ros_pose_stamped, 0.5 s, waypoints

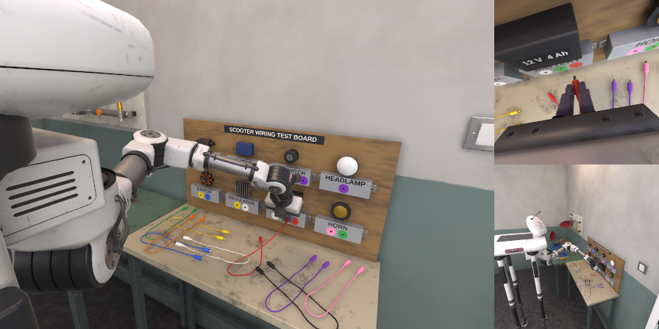R 837 -130 133, 58 -1 -82, -2 -100 0, 12. Base. Camera 84 -361 563, 84 44 -30, 47 -88 3
pose: {position: {x: 0.8373, y: -0.1301, z: 0.1329}, orientation: {x: 0.953, y: -0.008, z: 0.302, w: 0.000}}
gripper: {position: 0.0115}
base: {forward: 0.0000, left: 0.0000, turn_left: 0.000}

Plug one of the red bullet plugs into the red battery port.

pose: {position: {x: 0.8465, y: -0.1377, z: 0.1311}, orientation: {x: 0.954, y: -0.007, z: 0.301, w: 0.006}}
gripper: {position: 0.0001}
base: {forward: 0.0002, left: -0.0001, turn_left: 0.000}
